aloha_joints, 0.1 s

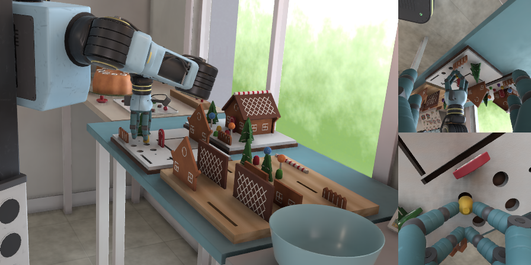R joints 67 21 -83 92 -111 89 40, 448 -32 873, 0 0 -100, -87 -49 0, 12, tips 19 -12 131, 19 16 131, -19 6 131, -19 -5 131. L joints 116 83 -111 124 -66 66 51, 414 220 1057, 15 -51 -85, 97 25 2, 112, tips 19 66 131, 19 -66 131, -19 -66 131, -19 66 131. Torso joints 720. Base. Camera -769 -978 1352, 82 49 -29, 53 -85 6
[2.031, 1.454, -1.930, 2.161, -1.153, 1.156, 0.888, 1.00, 0.019, 0.066, 0.131, 0.019, -0.066, 0.131, -0.019, -0.066, 0.131, -0.019, 0.066, 0.131, 1.175, 0.369, -1.452, 1.607, -1.940, 1.554, 0.705, 0.11, 0.019, -0.012, 0.131, 0.019, 0.016, 0.131, -0.019, 0.006, 0.131, -0.019, -0.005, 0.131, 0.720, 0.000, 0.000, 0.000]

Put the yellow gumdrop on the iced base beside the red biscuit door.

[2.031, 1.454, -1.930, 2.161, -1.153, 1.156, 0.888, 1.00, 0.019, 0.066, 0.131, 0.019, -0.066, 0.131, -0.019, -0.066, 0.131, -0.019, 0.066, 0.131, 1.173, 0.378, -1.452, 1.615, -1.941, 1.553, 0.704, 0.00, 0.019, -0.005, 0.128, 0.019, 0.004, 0.126, -0.019, -0.008, 0.124, -0.019, 0.008, 0.124, 0.720, 0.000, 0.000, 0.000]
